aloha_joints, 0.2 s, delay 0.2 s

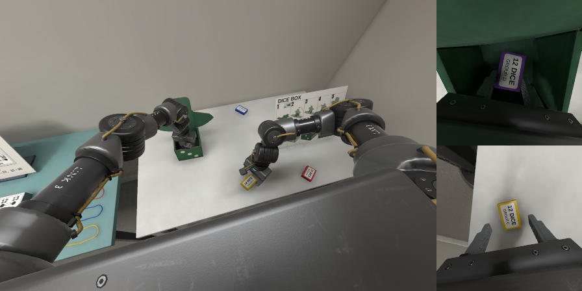R joints 61 43 -100 119 -69 -28 43, 335 -243 75, -5 9 -99, 89 46 0, 76. L joints 71 -11 -111 32 -61 3 115, 604 23 60, 6 -3 -100, -38 -92 1, 49. Torso joints 943. Base. Camera 118 -19 766, 53 -14 -84, -26 -97 0
[1.244, -0.189, -1.940, 0.566, -1.069, 0.049, 2.011, 0.45, 1.068, 0.749, -1.743, 2.081, -1.197, -0.492, 0.759, 0.69, 0.943, 0.000, 0.000, 0.000]

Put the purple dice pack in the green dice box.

[1.213, -0.233, -1.977, 0.460, -1.046, 0.087, 1.975, 0.57, 1.067, 0.750, -1.743, 2.079, -1.195, -0.491, 0.756, 0.69, 0.943, 0.000, 0.000, 0.000]
